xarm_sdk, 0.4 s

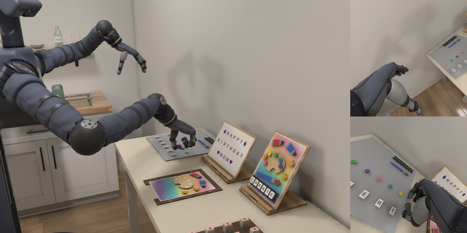R 602 -246 31, -1 0 -100, 100 4 -1, 4, tips 18 32 105, 19 59 107, 6 43 73, -10 40 66, -21 39 59. L 498 168 280, 0 0 -100, -100 0 0, 96, tips 15 12 123, 21 -106 124, 4 -106 125, -13 -107 122, -28 -104 102. Camera 254 -1282 495, 28 91 -29, 95 -30 -4
right.set_servo_cartesian([601.7, -246.4, 31.1, -179.6, 0.1, 92.6])
right.set_gripper_position(34)
right.move_thumb(17.7, 32.3, 105.2)
right.move_index(18.6, 59.1, 106.6)
right.move_middle(6.1, 43.2, 73.4)
right.move_ring(-9.9, 40.0, 65.6)
right.move_little(-21.4, 39.0, 59.0)
left.set_servo_cartesian([498.1, 167.7, 280.1, 180.0, 0.1, -90.0])
left.set_gripper_position(850)
left.move_thumb(15.1, 12.0, 123.1)
left.move_index(21.1, -105.7, 124.2)
left.move_middle(4.0, -106.2, 125.3)
left.move_ring(-12.5, -106.9, 121.6)
left.move_little(-28.1, -104.4, 102.2)

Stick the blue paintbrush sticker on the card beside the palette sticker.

right.set_servo_cartesian([673.3, -187.0, 25.2, -179.8, 0.2, 92.6])
right.set_gripper_position(36)
right.move_thumb(16.9, 32.6, 106.0)
right.move_index(17.7, 60.8, 107.6)
right.move_middle(6.1, 43.3, 73.4)
right.move_little(-20.9, 38.9, 59.5)
left.set_servo_cartesian([498.1, 167.6, 280.0, 180.0, 0.0, -90.0])
